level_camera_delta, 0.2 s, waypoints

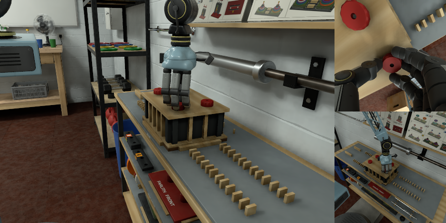R 40 232 769, -1 100 1, -27 0 -96, 35, tips 0 -27 175, 30 10 173, 0 32 178, -30 9 173. Camera 389, 0 33 94, 100 -1 0

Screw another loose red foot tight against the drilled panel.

R498499498500557500485t500526489i500500500m500475492r500500500
